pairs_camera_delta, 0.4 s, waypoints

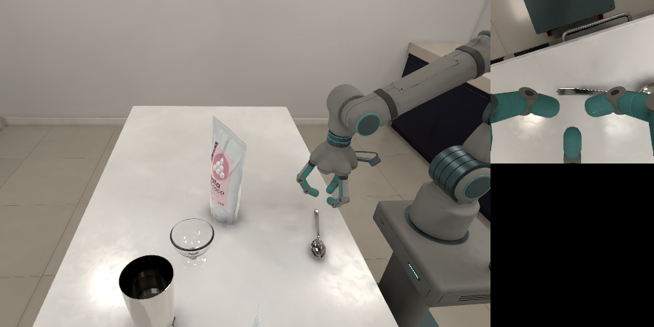R 226 96 916, -5 83 55, -65 39 -65, 34, tips 0 -27 161, 23 13 161, -23 14 161. Camera 647, 5 -83 -55

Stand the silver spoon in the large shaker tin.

position x=-5 y=+49 z=+34 rotation rx=+0.4 ry=-1.2 rz=-0.6 grip=+1 thumb thumb_x=+0 thumb_y=+0 thumb_z=+0 index index_x=+0 index_y=+0 index_z=+0 middle middle_x=+0 middle_y=+0 middle_z=+0
